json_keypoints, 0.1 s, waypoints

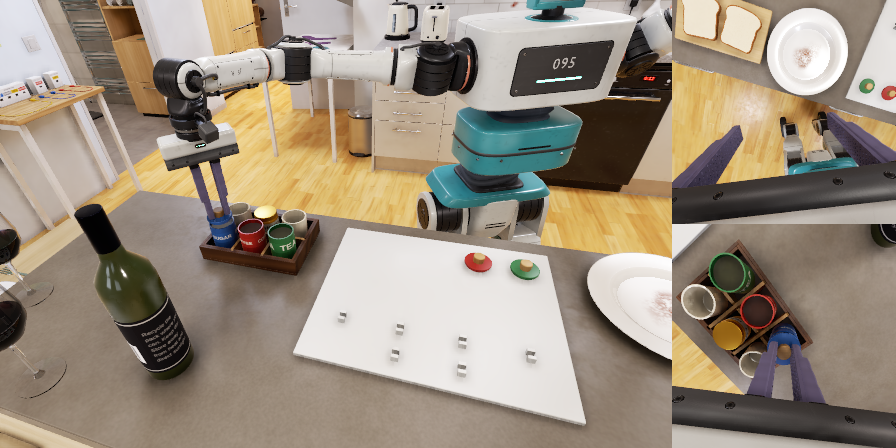R 219 -736 1029, 0 0 -100, 34 -94 0, 20. L 421 131 1235, 0 0 -100, 0 -100 0, 128. Base. Camera 866 -566 1445, -79 9 -60, 14 99 -5
{"right": {"points": [219.6, -736.1, 1149.3, 212.6, -717.7, 1029.2, 226.3, -755.1, 1029.3]}, "left": {"points": [420.7, 131.2, 1355.3, 420.7, 57.2, 1235.3, 420.8, 205.2, 1235.3]}, "base": [0.0, 0.0, 0.000]}

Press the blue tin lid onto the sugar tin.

{"right": {"points": [219.2, -736.8, 1138.7, 213.9, -722.7, 1018.7, 224.2, -750.5, 1018.7]}, "left": {"points": [420.8, 131.2, 1355.3, 420.8, 57.2, 1235.3, 420.9, 205.2, 1235.3]}}
